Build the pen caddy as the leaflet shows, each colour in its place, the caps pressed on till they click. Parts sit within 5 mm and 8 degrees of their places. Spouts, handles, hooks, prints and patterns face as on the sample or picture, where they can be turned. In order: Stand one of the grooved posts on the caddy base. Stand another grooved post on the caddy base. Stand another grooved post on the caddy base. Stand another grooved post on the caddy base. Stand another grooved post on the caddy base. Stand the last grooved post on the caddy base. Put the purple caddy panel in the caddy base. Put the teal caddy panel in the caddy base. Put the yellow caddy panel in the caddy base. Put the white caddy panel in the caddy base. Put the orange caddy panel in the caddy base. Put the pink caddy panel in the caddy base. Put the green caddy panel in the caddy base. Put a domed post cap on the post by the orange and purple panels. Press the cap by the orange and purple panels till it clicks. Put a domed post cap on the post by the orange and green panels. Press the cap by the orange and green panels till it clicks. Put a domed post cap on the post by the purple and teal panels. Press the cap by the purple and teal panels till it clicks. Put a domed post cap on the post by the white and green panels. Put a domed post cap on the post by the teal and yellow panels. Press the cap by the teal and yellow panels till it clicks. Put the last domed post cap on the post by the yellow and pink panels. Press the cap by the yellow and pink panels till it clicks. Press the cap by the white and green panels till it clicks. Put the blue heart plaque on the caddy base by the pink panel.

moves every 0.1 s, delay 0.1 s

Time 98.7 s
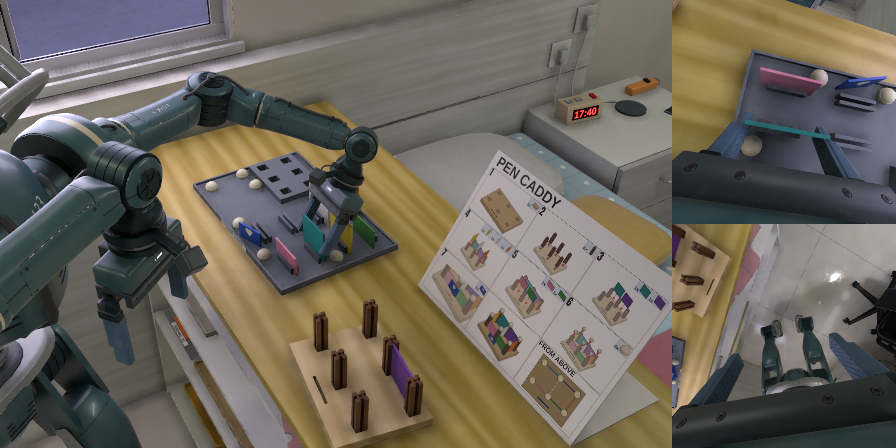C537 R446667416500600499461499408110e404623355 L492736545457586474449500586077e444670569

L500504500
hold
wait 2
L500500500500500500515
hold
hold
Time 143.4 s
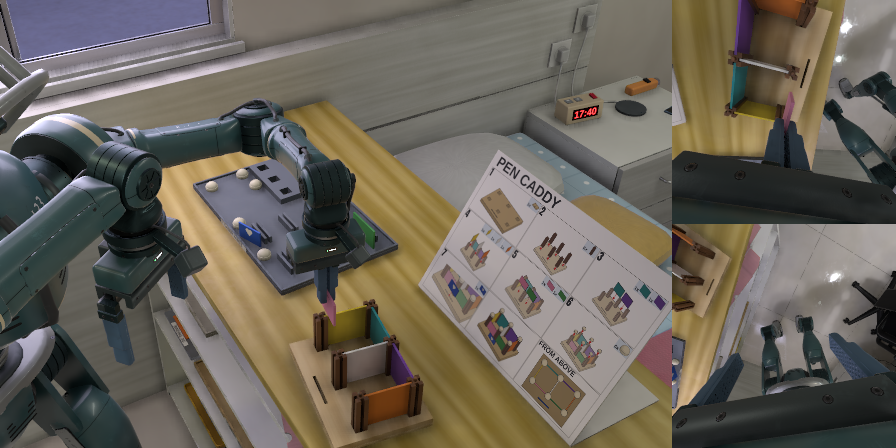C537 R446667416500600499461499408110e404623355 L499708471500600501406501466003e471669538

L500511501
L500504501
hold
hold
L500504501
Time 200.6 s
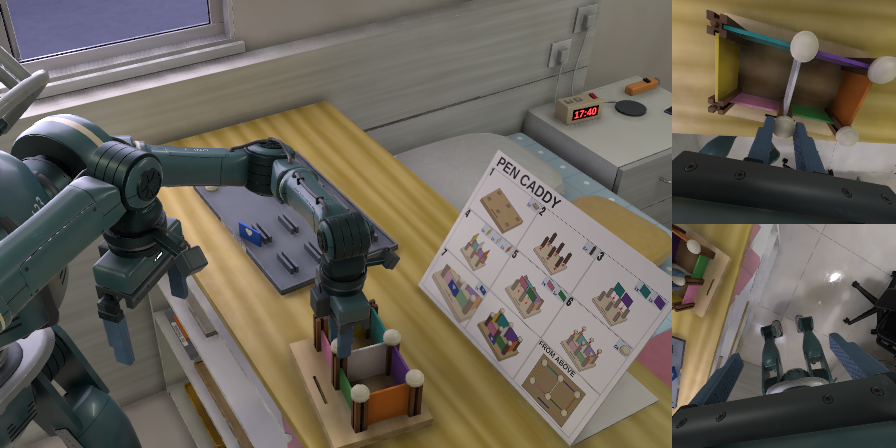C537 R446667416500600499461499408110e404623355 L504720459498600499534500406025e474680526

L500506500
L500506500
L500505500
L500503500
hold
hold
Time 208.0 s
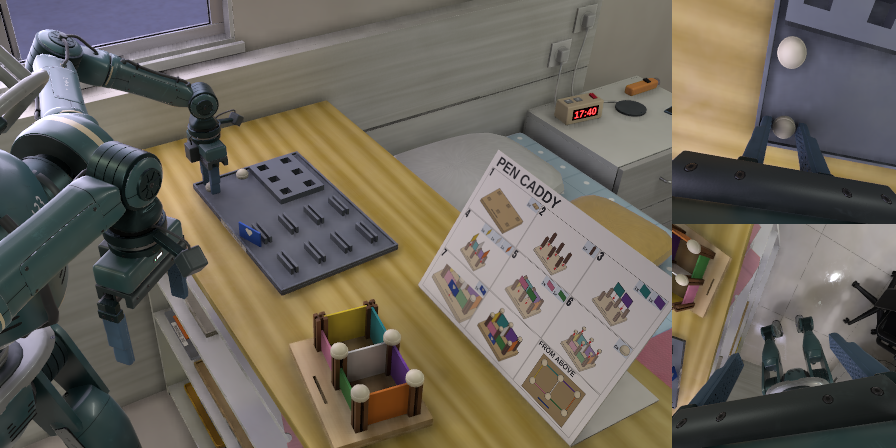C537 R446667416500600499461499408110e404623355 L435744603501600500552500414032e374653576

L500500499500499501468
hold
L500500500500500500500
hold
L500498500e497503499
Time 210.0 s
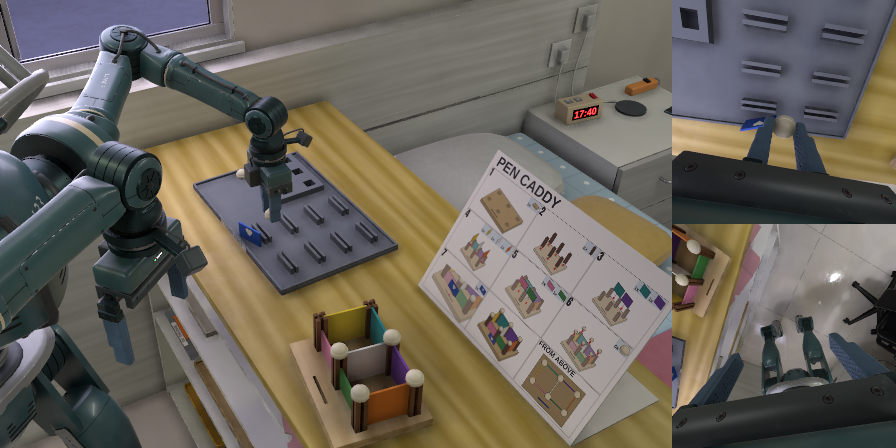C537 R446667416500600499461499408110e404623355 L474724549500600500544500410026e405652581

L532493457500503499500
L532493457
L533492457500502500500
L533492458500502500500
L533492457500502500500
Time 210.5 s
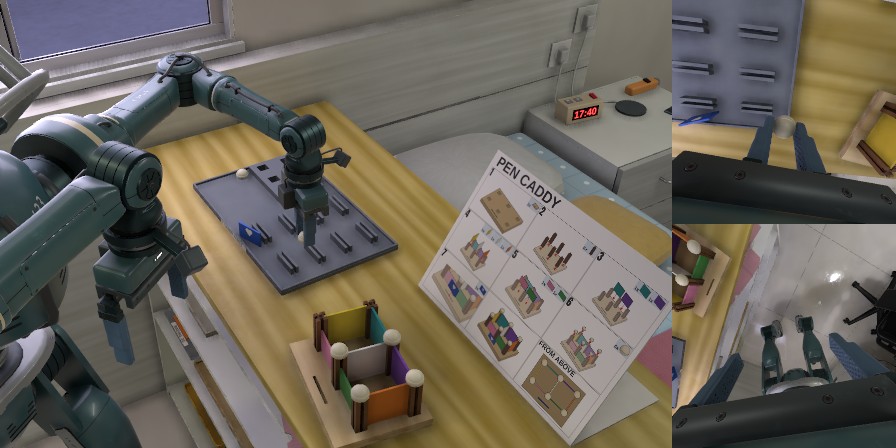C537 R446667416500600499461499408110e404623355 L491720525500600500540500408026e431663576

L532493457500503500500e547516471
L533492456500503499500
L533492456500502499500
L532493457500502500500
L531495459500502500500
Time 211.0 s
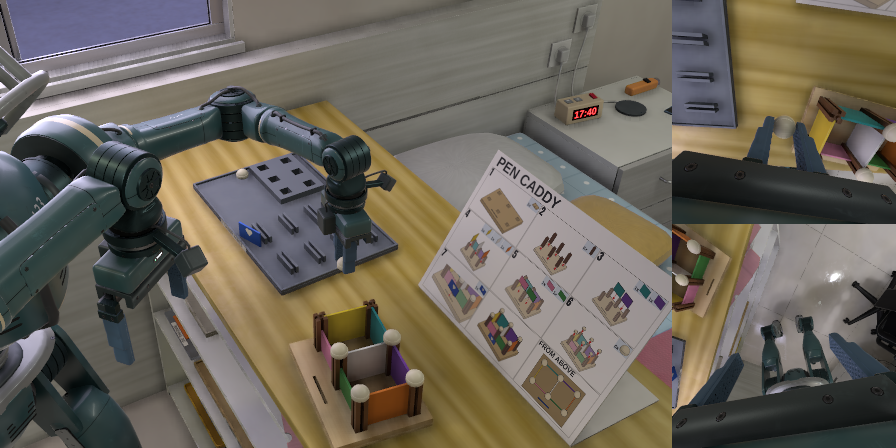C537 R446667416500600499461499408110e404623355 L508715501500600500536500407026e456672558

L529497462500502499500
L519506475
L508513490
L501511499
hold
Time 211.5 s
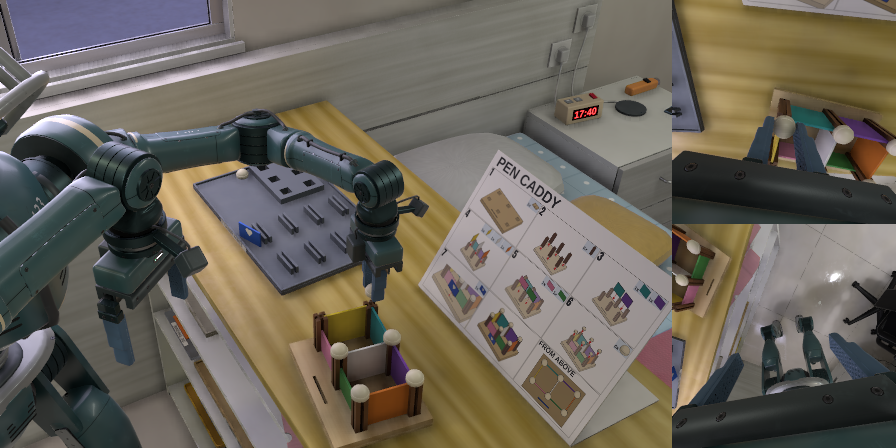C537 R446667416500600499461499408110e404623355 L518717487500600501534500406026e468675542

hold
hold
L498504500499500502500
L497506499498500503500
L498506499
L499504499499501501500
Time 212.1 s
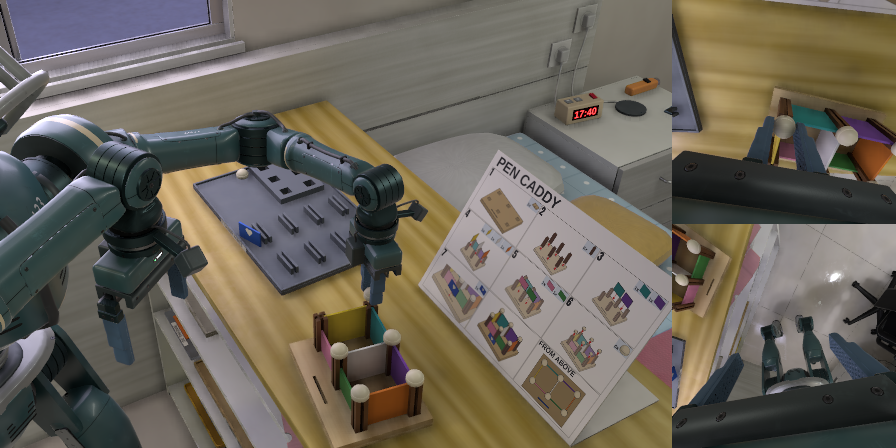C537 R446667416500600499461499408110e404623355 L517719487498600499534500406026e468676542

L500503500
L500503500500500500500
L500504500
L500505500
L500505500
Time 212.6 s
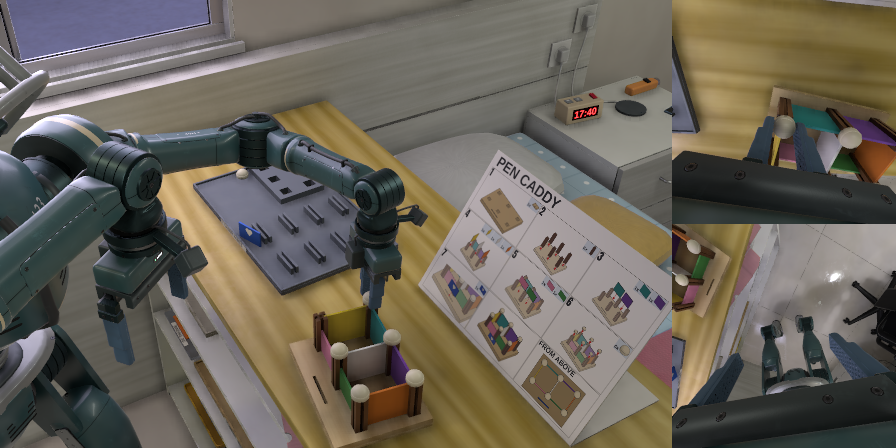C537 R446667416500600499461499408110e404623355 L517721487497600498534499406026e468677542

L500505500
L500504500
hold
hold
L500504500500500500510
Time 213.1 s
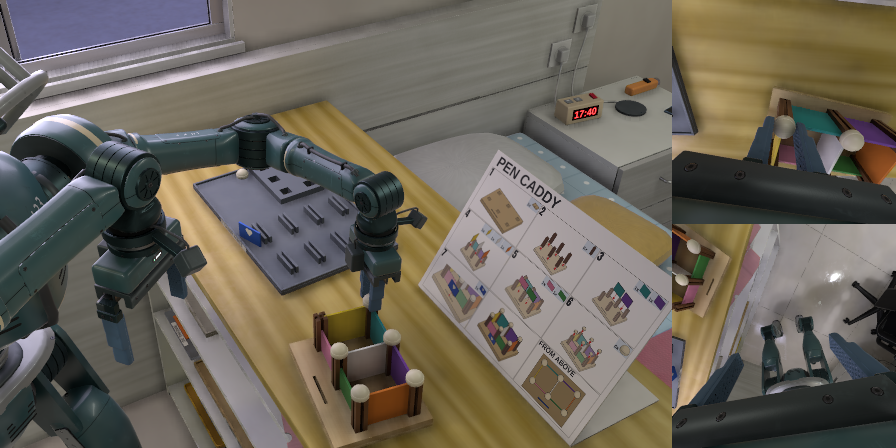C537 R446667416500600499461499408110e404623355 L517722487498600498534499406026e468677542

L500504500500500500508
hold
hold
L500493500
L500483500501500498500
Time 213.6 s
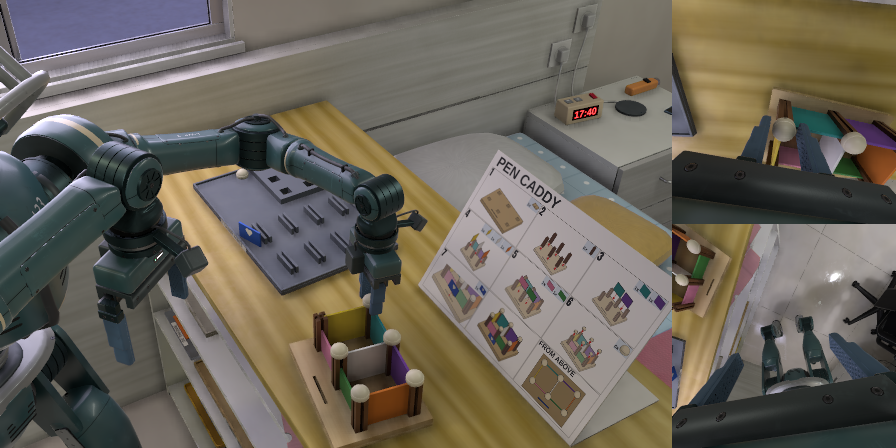C537 R446667416500600499461499408110e404623355 L517724487498600498534499406034e467678542

L500482500501500497466
L500490501
hold
L500500500
hold
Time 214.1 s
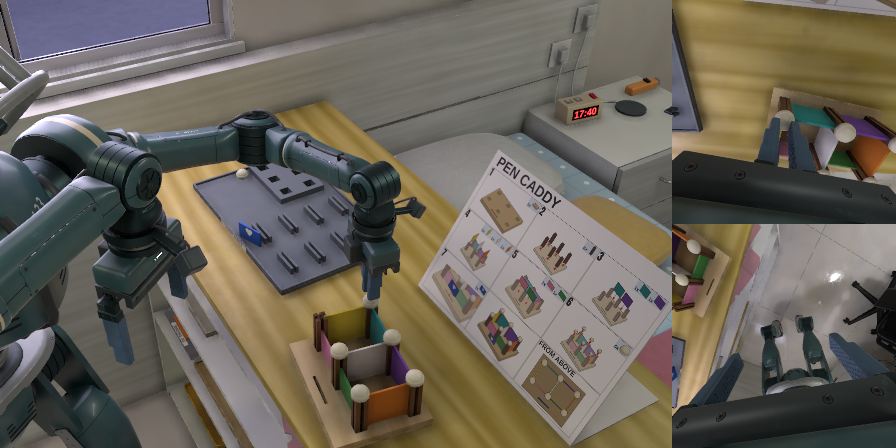C537 R446667416500600499461499408110e404623355 L517718487500600499534499406007e468676543

hold
L500502500
L500505500
L500507500
L499509500
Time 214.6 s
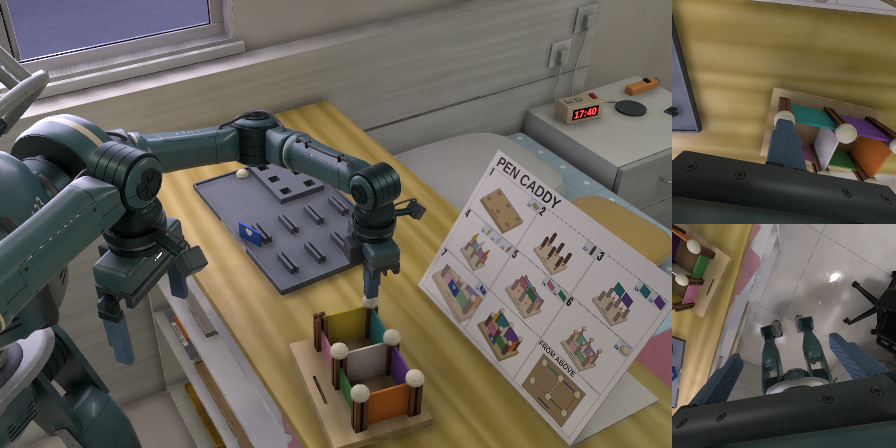C537 R446667416500600499461499408110e404623355 L517718487500600499534499406000e467676543

L499513500
L499516500
L499517501
hold
hold
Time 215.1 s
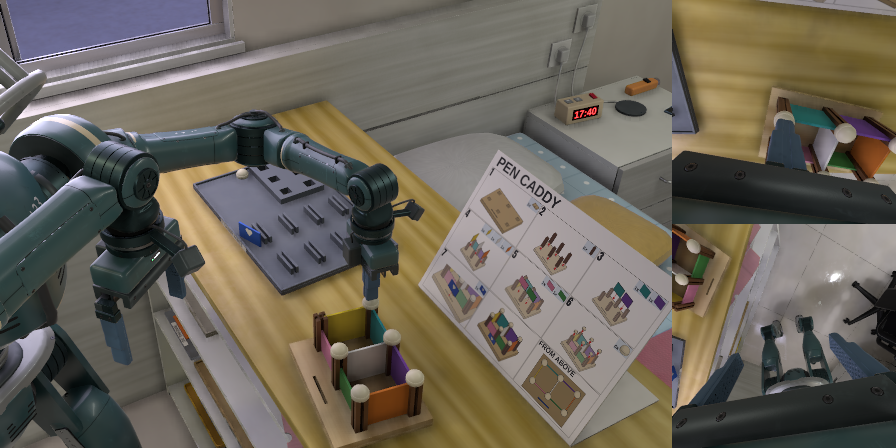C537 R445667416500600499461499408110e404623355 L517719487502600498534498406000e467676543

L500508502
L500499502e501496499
L498487505e500492502
L494478511500499500532e496489509
L485483526
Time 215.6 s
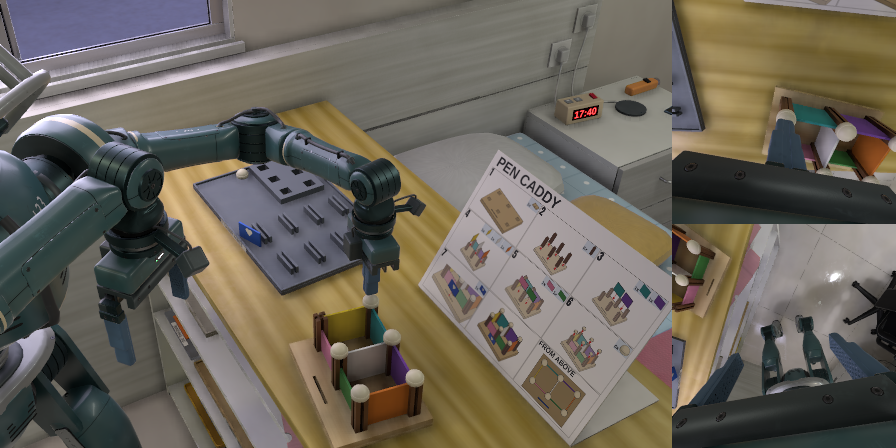C537 R446668416500600499461499408110e404623355 L517715489500600499534499406000e467675543

L478496540500498500500
L475504547
L475506548500498501500
L475507547500498501500
L474507546500498500500
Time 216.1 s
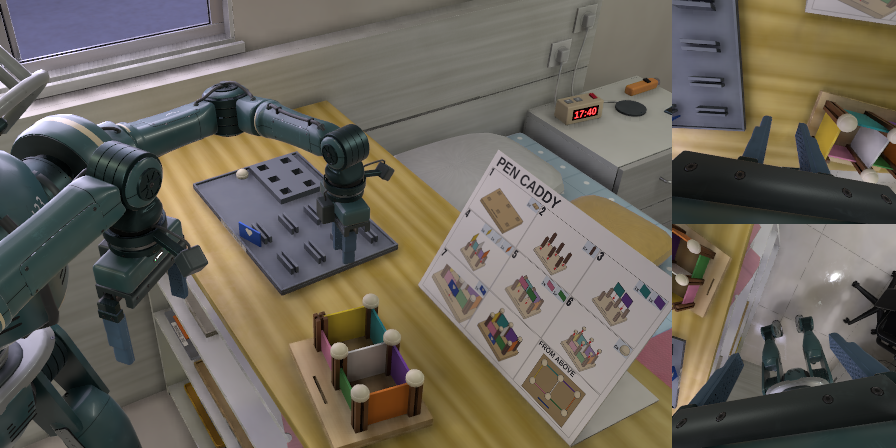C537 R446667416500600499461499408110e404623355 L505714511500600499537499407032e453671561

L474507547501498500500
L474507547501498500500
L475507547500498501500
L475507547500498501500
L474508547500497500500
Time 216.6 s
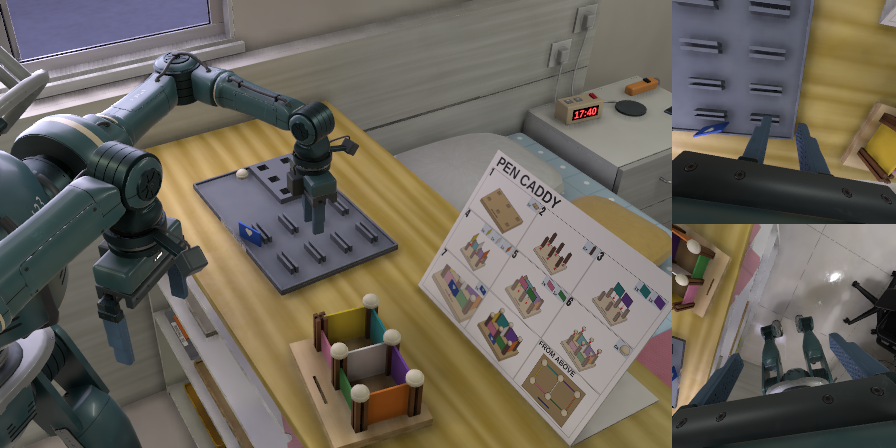C537 R446667416500600499461499408110e404623355 L491718537500600500541500409032e430663576

L474507547e457486509
L475507547500498500500e462487505
L475507547500498500500e466487502
L474507547501498501500e466489501
L475506547500498500500
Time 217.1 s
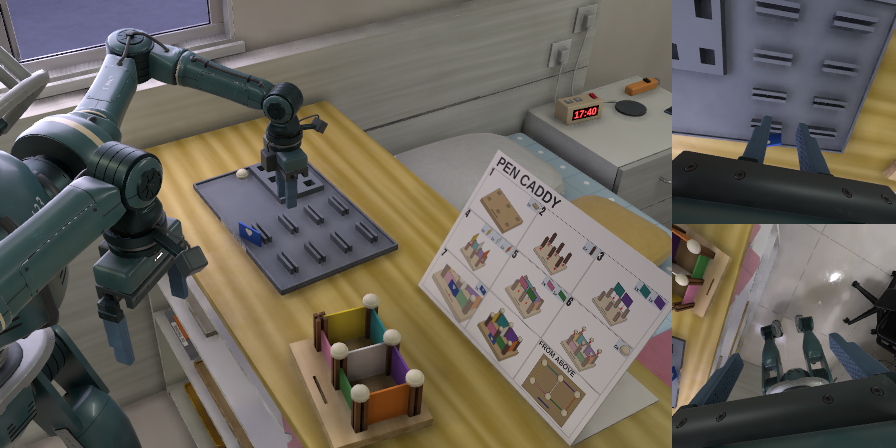C537 R446667416500600499461499408110e404623355 L478722563500600499545499410032e408654581

L475507547500498500500
L475507547501497500500
L475507547
L474507547500498500500
L474507547500498500500
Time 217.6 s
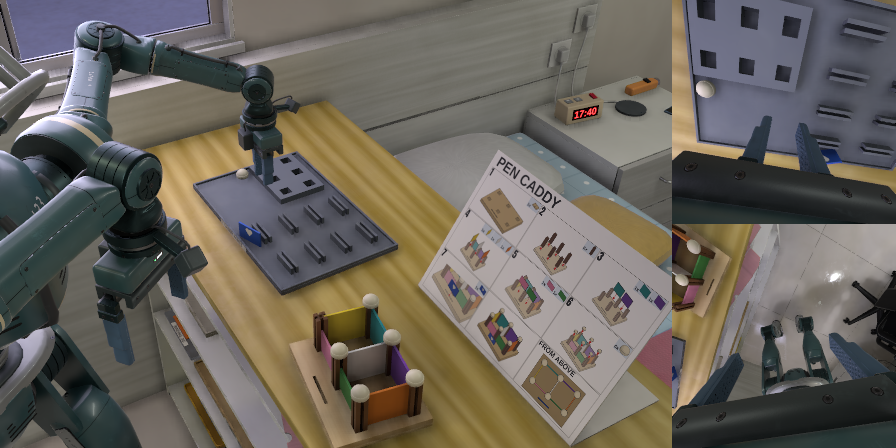C537 R446667416500600499461499408110e404623355 L465726589501600500548499412032e394650580

L475507547501498500500e488505499
L475507547501498500500
L476509544500498500500
L484514530500498500500
L493518514
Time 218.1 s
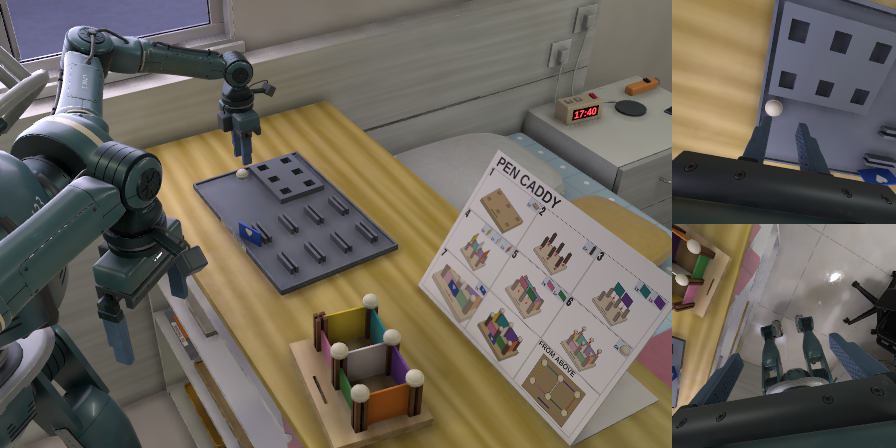C537 R446667416500600499461499408110e404623355 L452731614501600499552499414032e388652580

L498512505
L500504501
hold
hold
L500507499
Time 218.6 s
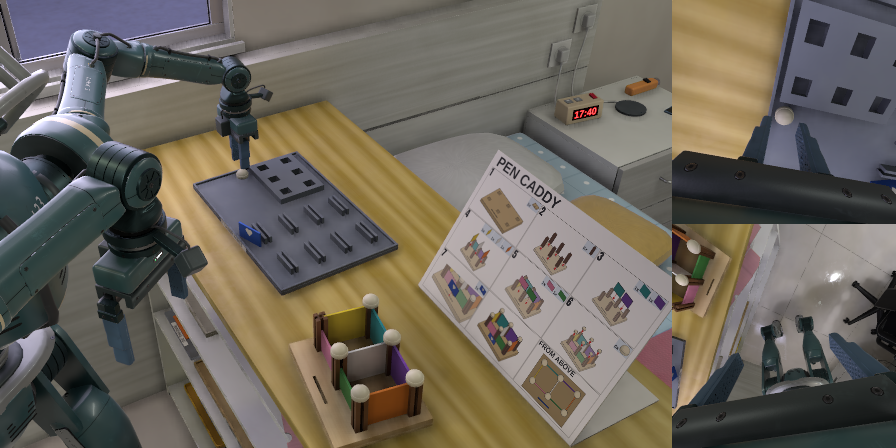C537 R446667416500600499461499408110e404623355 L451735616501600500552499415032e389655581

L500514499500500501500
L501515500
L501513500
L501508498
L502502496
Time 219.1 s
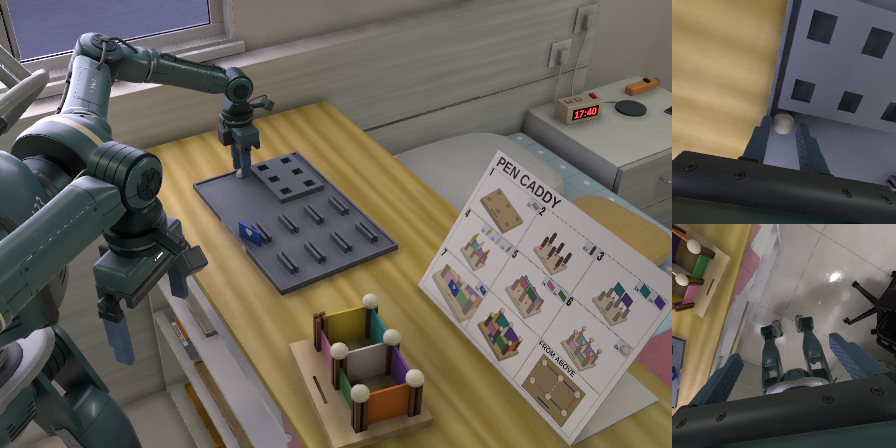C537 R446667416500600499461499408110e404623355 L451742616500600500552500415032e392656581

L503500495
L503501496
L501504498
L500507499
hold
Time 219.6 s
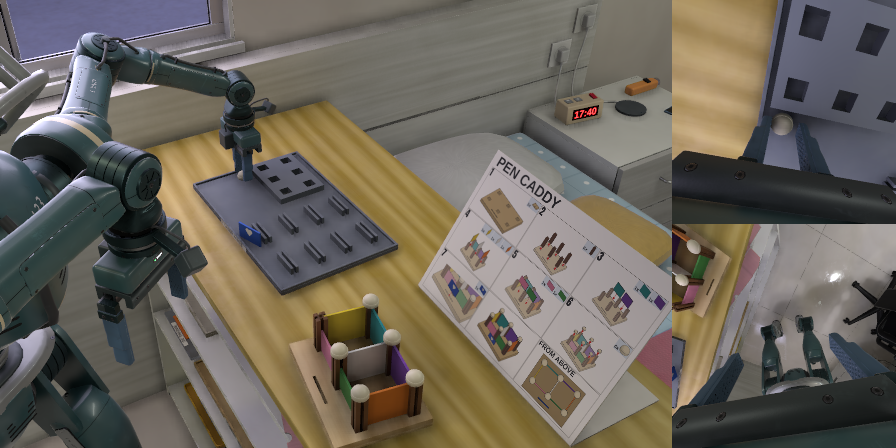C537 R446667416500600499461499408110e404623355 L452743614500600500552500415032e392656581

hold
L500500500
L500500500500500500468
hold
hold
hold
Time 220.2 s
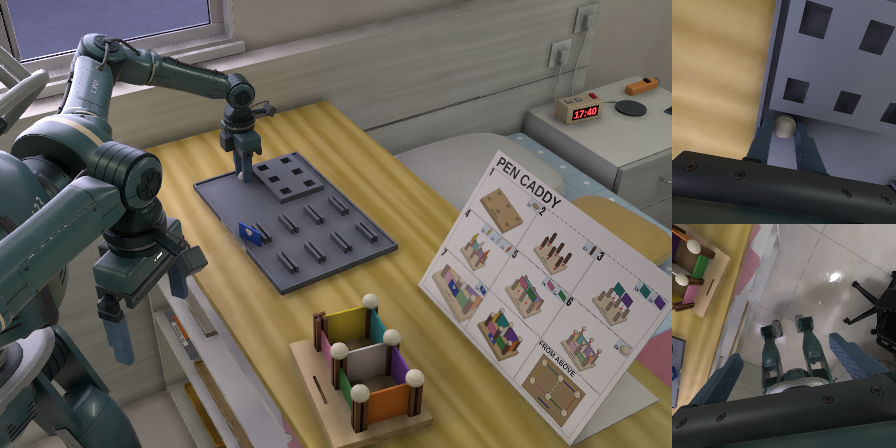C537 R446667416500600499461499408110e404623355 L452744614500600500552500415027e392657581

L500493499
L501480496
L505473485500501500500
L511475469500502500500
L516481457500502500500
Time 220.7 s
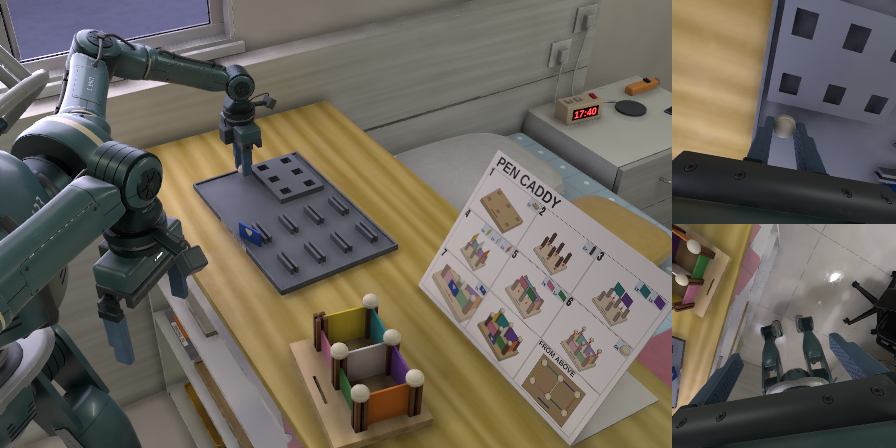C537 R446667416500600499461499408110e404623355 L453737611500600500551500414026e390654581

L518487451500502500500e499495499
L518491450500502500500
L518493450499502500500
L518493449499502500500
L518493448500502500500
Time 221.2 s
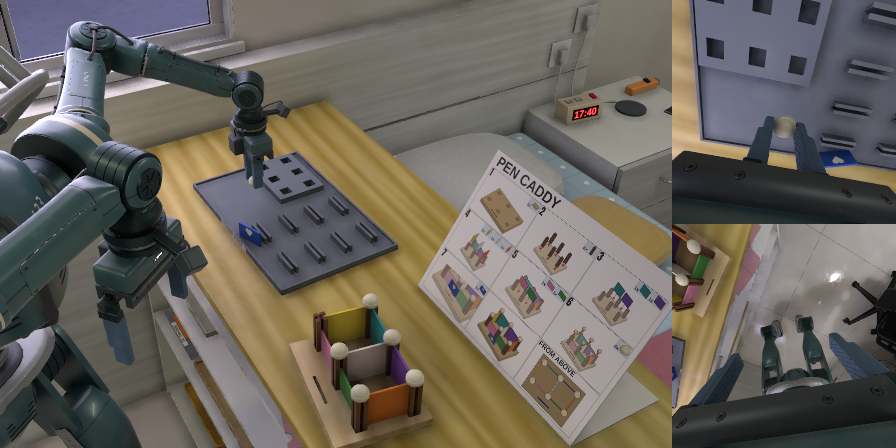C537 R446667416500600499461499408110e404623355 L462729585500600501548500412026e391650580

L518493449500502500500
L518493450499502500500
L519492449499502500500
L519492450499502500500e530513502
L518493450500503500500e533515501
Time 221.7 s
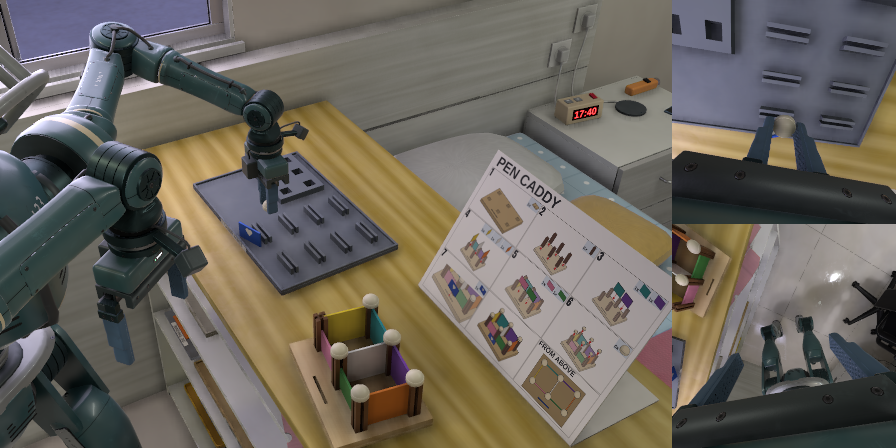C537 R446667416500600499461499408110e404623355 L471725557500600500545500411026e402651581

L518493449e539516498
L518493449500502500500
L519492449499502500500
L518493450499502500500
L518493450500502500500
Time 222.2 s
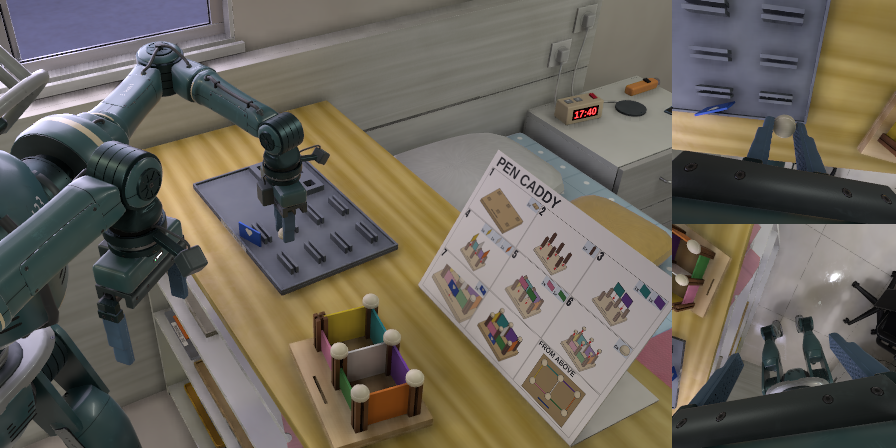C537 R446667416500600499461499408110e404623355 L480721529500600500541500409026e424660578

L518492450500502500500
L518492450500502500500
L518492449500503500500
L519493449
L518494451499502500500e538508463
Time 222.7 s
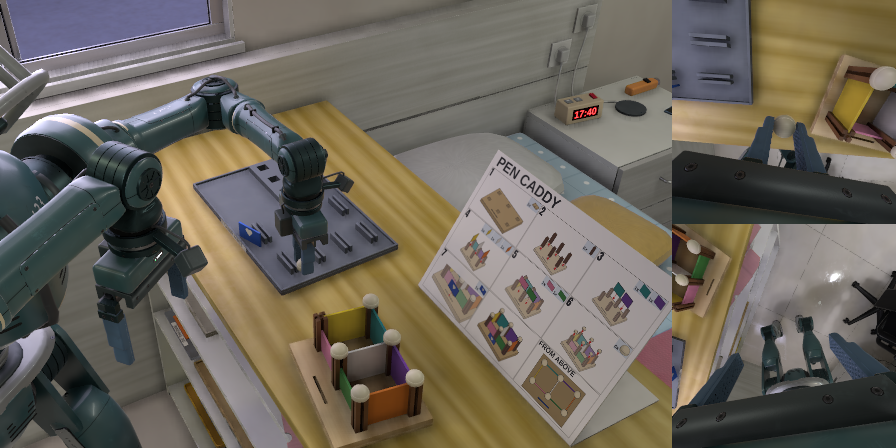C537 R446667416500600499461499408110e404623355 L490716501499600501537501407026e450671564

L517496452499503499500
L513501463
L507511480
L503512494500500500500
L500507499
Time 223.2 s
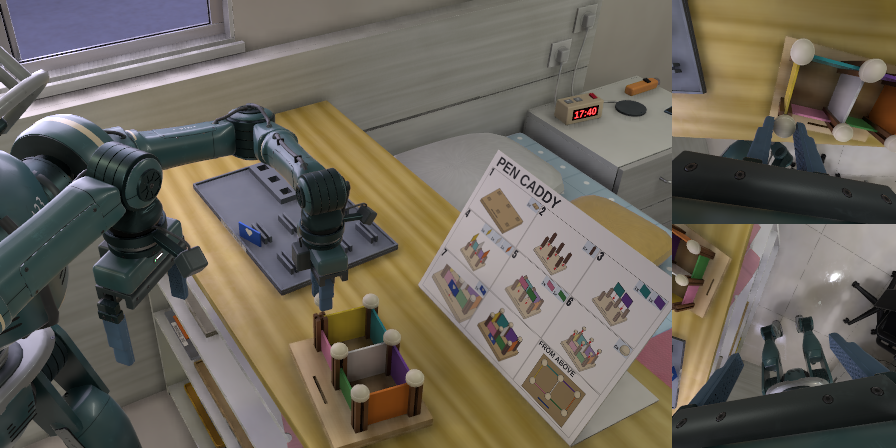C537 R446667416500600499461499408110e404623355 L497716480500600500534500406026e465675547

hold
hold
hold
hold
L498503500499500501500
L496505500498500502500
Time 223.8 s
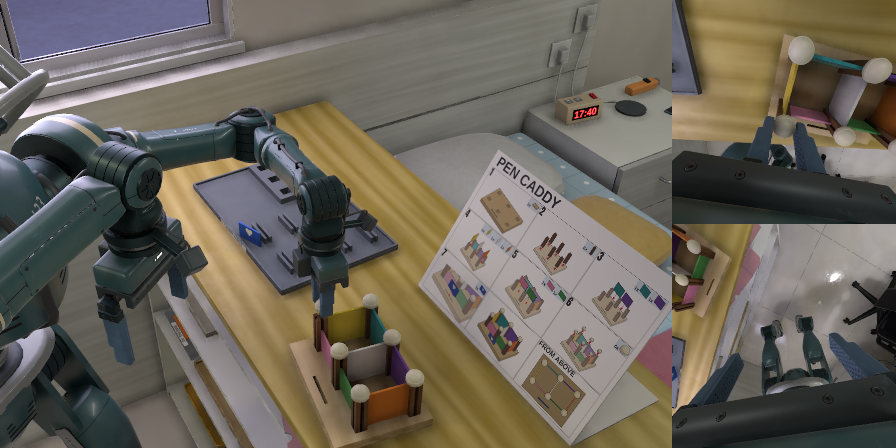C537 R446667416500600499461499408110e404623355 L497718480500600500534500406026e465676546

L496505500499500502500
L498504500
L500504500
L500504500
L500504500
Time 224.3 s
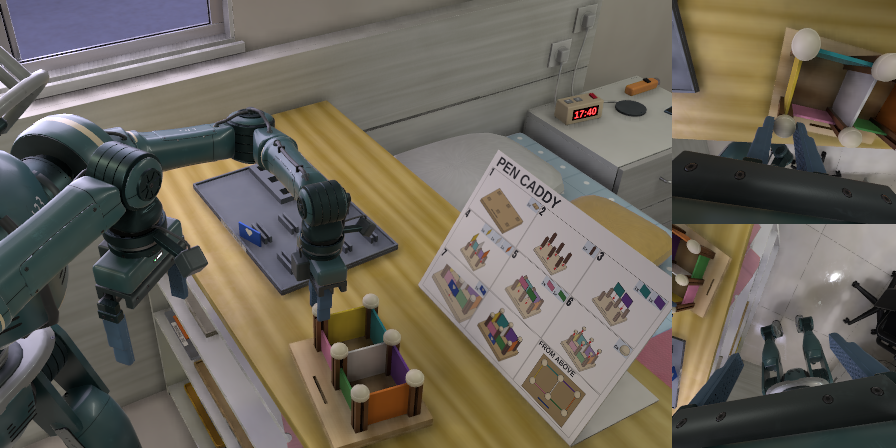C537 R446667416500600499461499408110e404623355 L496721480497600499534500406026e465677547

L500504500
L500505500
L500505500
hold
hold
L500503500500500500510
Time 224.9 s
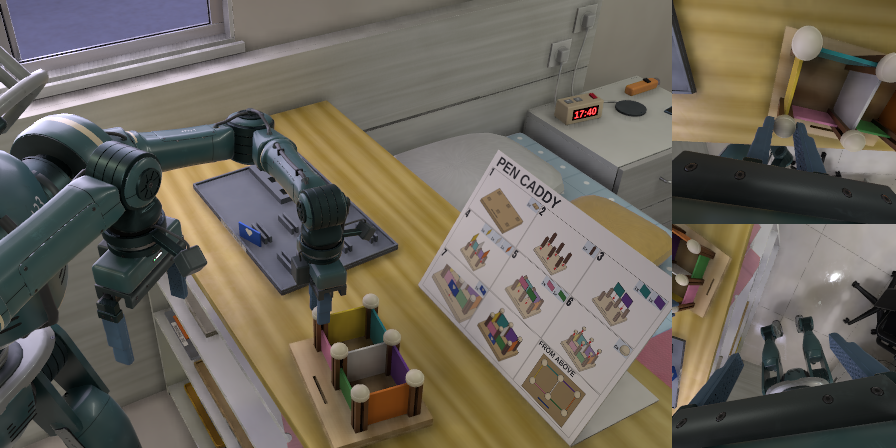C537 R446667416500600499461499408110e404623355 L496722480498600499534500406026e464678547

L500503500500500500508
hold
hold
L500498500
L500489500500500499500
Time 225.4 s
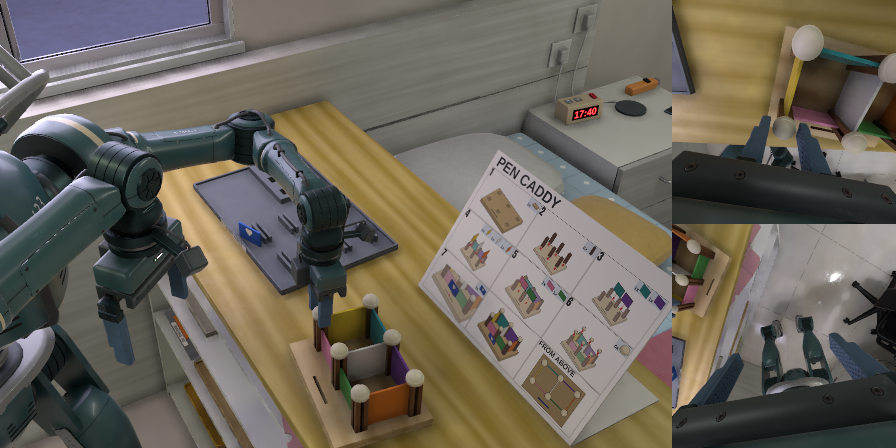C537 R446667416500600499461499408110e404623355 L496723480498600499534500406034e464678547

L500481500501500497500
L500486501
L500495500
hold
L500500500500500500466
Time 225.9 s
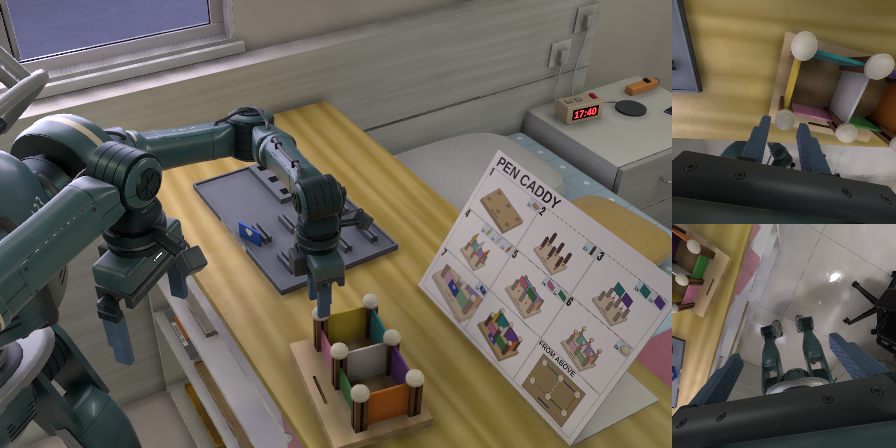C537 R446667416500600499461499408110e404623355 L496718480500600500534500406034e465676547

hold
hold
hold
hold
hold
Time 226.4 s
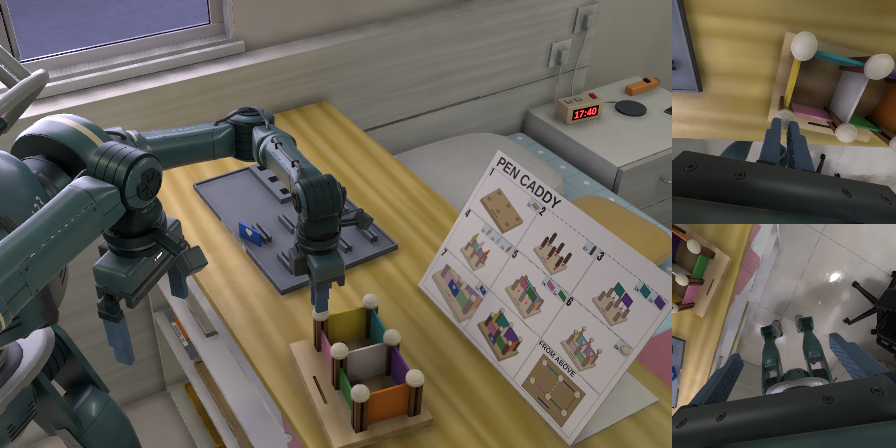C537 R446667416500600499461499408110e404623355 L496718480500600500534500406005e465676547

hold
L500503500
L500506500
L500508500
L499511500
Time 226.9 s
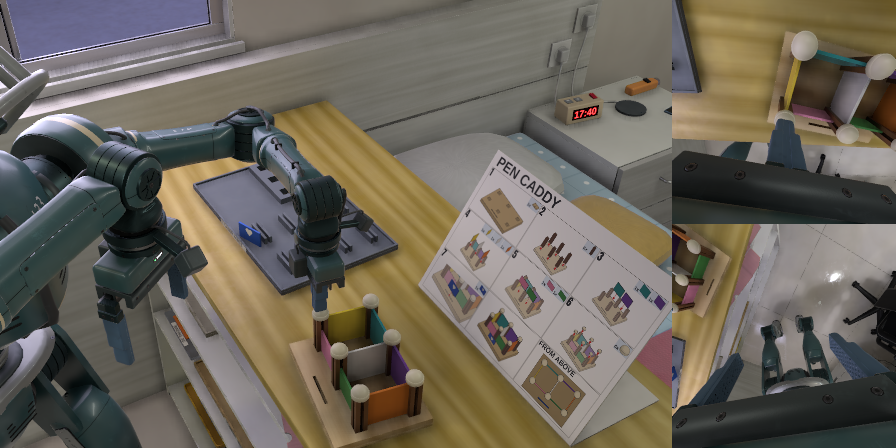C537 R446667416500600499461499408110e404623355 L496719480501600500534500406000e465676547

L499514500
L499516501
L499517501
hold
hold
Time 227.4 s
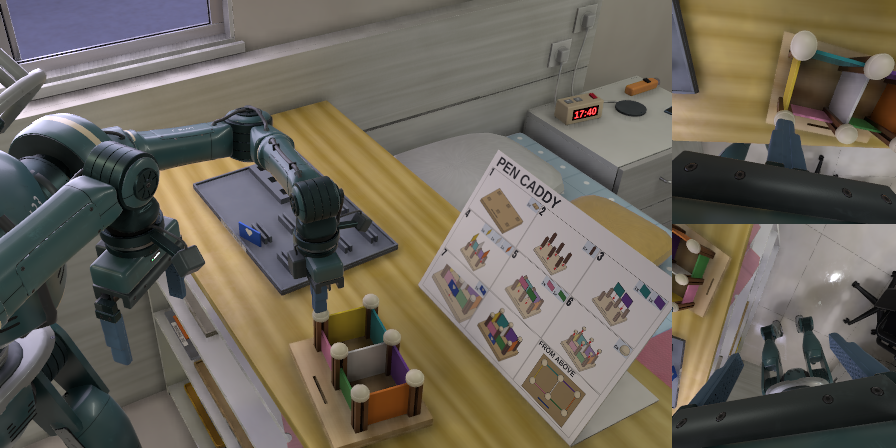C537 R445667416500600499461499408110e404623355 L496719479502600499534498406000e464677548

L499508501
L500500500
L504494494
L508489487
L515492475
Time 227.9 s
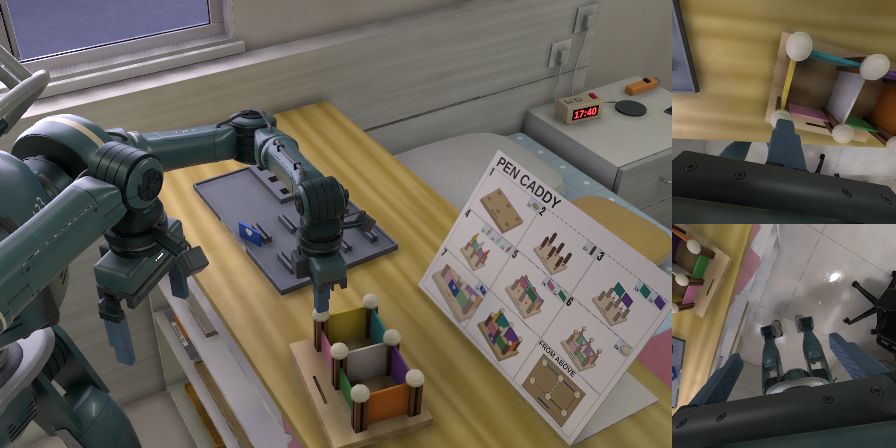C537 R446667416500600499461499408110e404623355 L497717478500600500534500406000e465677546

L521498465e520497464
L522501463
L519500468
L512504480
L506508491
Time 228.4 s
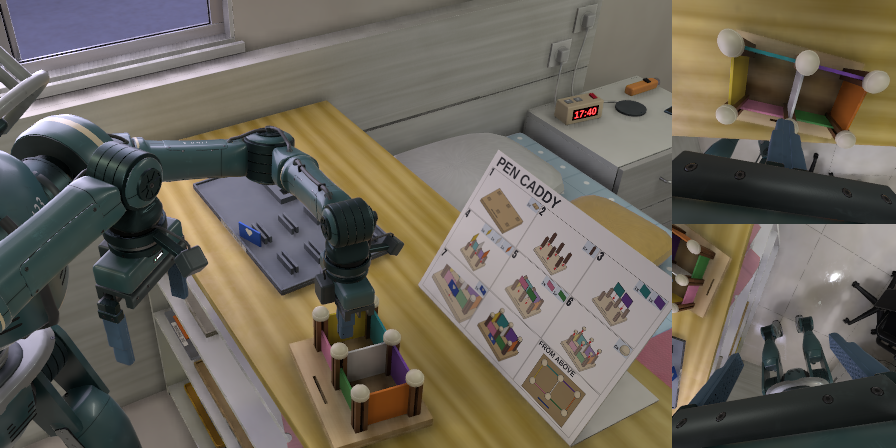C537 R446667416500600499461499408110e404623355 L506716461500600500534500406000e474676529

L502508497
L500507499
L499507500
L499508501
L499511501
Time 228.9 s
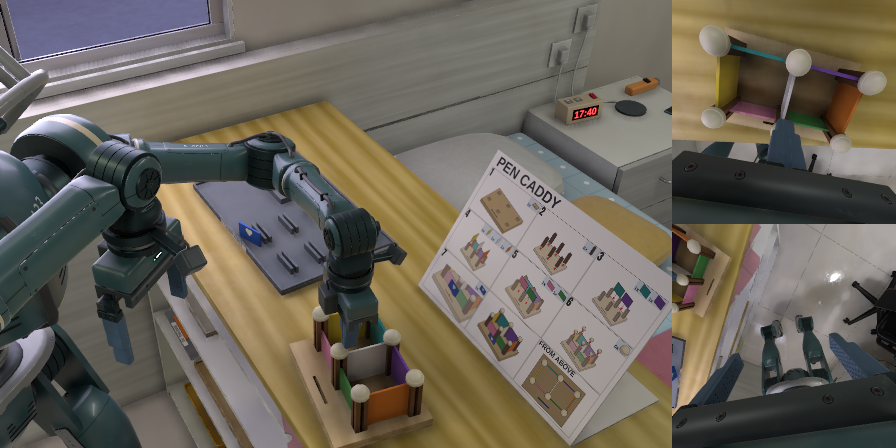C537 R446667416500600499461499408110e404623355 L507719460501600499534499406000e474677526

L499514501
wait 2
L499517501
L499519501
L498519502
L498517502
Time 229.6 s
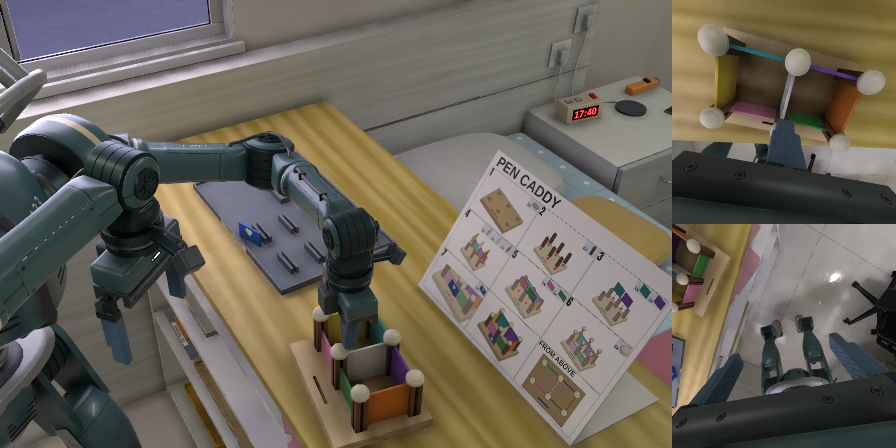C537 R445667416500600499461499408110e404623355 L507719459501600499534498406000e474678526

L499508502
L499499501
L494497498
L489497496
L491500497
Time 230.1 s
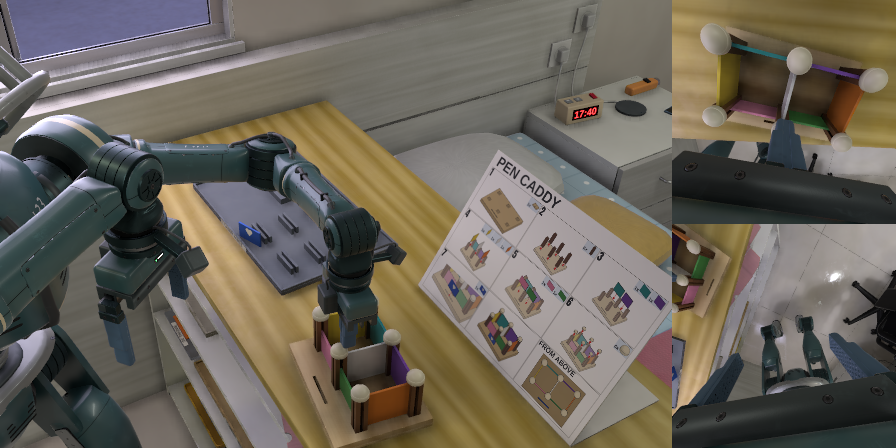C537 R446668416500600499461499408110e404623355 L506718459500600500534500406000e474677526

L497504499
L500507500
L499510500
L499514501
L499518502
